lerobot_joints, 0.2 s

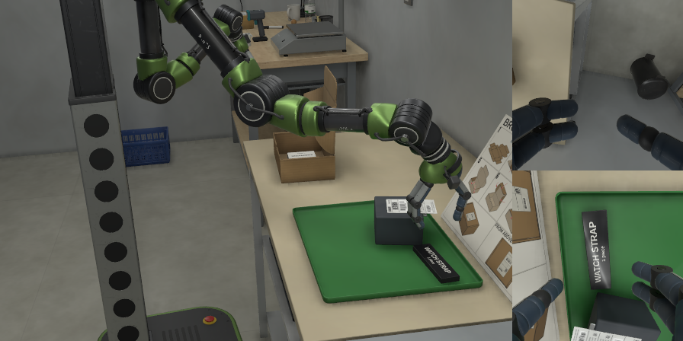R joints 43 35 60 28 -65 134, 581 -626 943, 0 1 -100, -100 4 0, 71, tips 0 -45 146, 12 43 147, -12 43 147. L joints 27 -9 134 -26 -86 -116, 418 420 1045, 39 0 -92, -1 100 0, 35, tips 0 26 129, 12 -26 130, -12 -25 131. Torso joints 724. Base. Camera -58 -1780 1589, 19 91 -38, 97 -23 -5
{"right_j1.pos": 43.3, "right_j2.pos": 34.7, "right_j3.pos": 59.6, "right_j4.pos": 28.2, "right_j5.pos": -64.9, "right_j6.pos": 134.0, "right_grip.pos": 56, "right_thumb_x.pos": 0.0, "right_thumb_y.pos": -45.0, "right_thumb_z.pos": 145.6, "right_index_x.pos": 11.5, "right_index_y.pos": 43.3, "right_index_z.pos": 146.7, "right_middle_x.pos": -11.5, "right_middle_y.pos": 43.3, "right_middle_z.pos": 146.7, "left_j1.pos": 27.4, "left_j2.pos": -9.5, "left_j3.pos": 133.7, "left_j4.pos": -26.0, "left_j5.pos": -86.1, "left_j6.pos": -115.9, "left_grip.pos": 28, "left_thumb_x.pos": 0.0, "left_thumb_y.pos": 26.1, "left_thumb_z.pos": 129.0, "left_index_x.pos": 11.5, "left_index_y.pos": -26.1, "left_index_z.pos": 130.4, "left_middle_x.pos": -11.5, "left_middle_y.pos": -25.3, "left_middle_z.pos": 130.7, "t1.pos": 723.7, "forward.pos": 0.0, "left.pos": 0.0, "turn_left.pos": 0.0}

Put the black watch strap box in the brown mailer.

{"right_j1.pos": 43.3, "right_j2.pos": 35.2, "right_j3.pos": 52.5, "right_j4.pos": 29.7, "right_j5.pos": -59.0, "right_j6.pos": 130.3, "right_grip.pos": 52, "right_thumb_x.pos": 0.0, "right_thumb_y.pos": -39.8, "right_thumb_z.pos": 145.6, "right_index_x.pos": 11.5, "right_index_y.pos": 39.5, "right_index_z.pos": 146.7, "right_middle_x.pos": -11.5, "right_middle_y.pos": 39.5, "right_middle_z.pos": 146.7, "left_j1.pos": 27.4, "left_j2.pos": -9.5, "left_j3.pos": 133.7, "left_j4.pos": -26.0, "left_j5.pos": -86.1, "left_j6.pos": -115.9, "left_grip.pos": 28, "left_thumb_x.pos": 0.0, "left_thumb_y.pos": 25.7, "left_thumb_z.pos": 129.0, "left_index_x.pos": 11.5, "left_index_y.pos": -26.5, "left_index_z.pos": 130.6, "left_middle_x.pos": -11.5, "left_middle_y.pos": -25.5, "left_middle_z.pos": 130.8, "t1.pos": 723.7, "forward.pos": 0.0, "left.pos": -0.1, "turn_left.pos": 0.0}
